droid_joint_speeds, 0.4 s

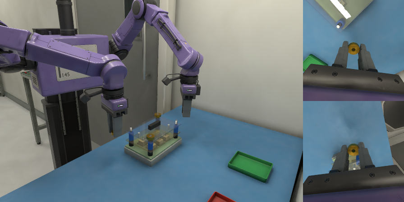R joints 114 20 62 93 -43 -84 3, 502 -46 115, 0 0 -100, -99 11 0, 27. L joints 137 2 3 85 12 -61 66, 569 243 126, 0 0 -100, -72 69 0, 27. Torso joints 689. Base. Camera 1050 -369 457, -70 62 -35, 66 75 1

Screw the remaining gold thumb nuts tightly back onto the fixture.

[-0.24, -0.06, 0.41, -0.15, -0.04, -0.42, -1.55, 1.00, 0.03, -0.32, -0.02, -0.05, 0.34, -0.08, 1.04, 1.00, 0.000, 0.000, 0.000, 0.000]
